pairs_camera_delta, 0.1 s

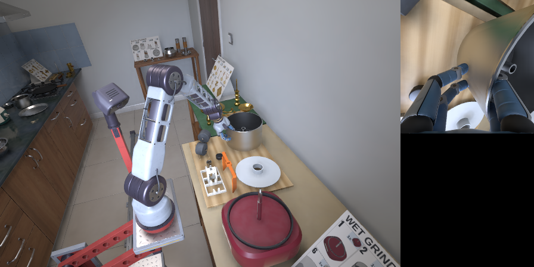R 167 17 1323, 44 62 65, 76 -64 9, 0, tips 19 -4 144, 18 8 146, -18 8 146, -18 -6 145. Base. Camera 870, -12 -82 -56

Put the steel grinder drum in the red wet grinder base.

position x=+0 y=-7 z=-4 rotation rx=+1.0 ry=+1.0 rz=-1.6 thumb thumb_x=+0 thumb_y=+27 thumb_z=-19 index index_x=+0 index_y=-42 index_z=-34 middle middle_x=+0 middle_y=-43 middle_z=-34 ring ring_x=+0 ring_y=+41 ring_z=-32 | base forward=+0 left=+0 turn_left=+0.0
